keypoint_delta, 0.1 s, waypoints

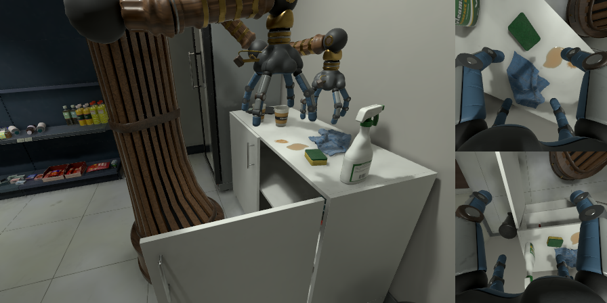R 135 182 650, 0 100 0, 61 0 79, 195, tips 0 -110 179, 109 0 179, 0 109 179, -109 0 179. L 398 284 922, -1 100 1, -99 -1 -10, 153, tips 0 90 179, 83 0 179, 0 -83 179, -83 0 179. Camera 1282, -2 43 90, 100 5 0

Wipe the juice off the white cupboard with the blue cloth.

R499500500501501500501500500 L517527495519502502485500496t500491500i488500500m500511500r512500500
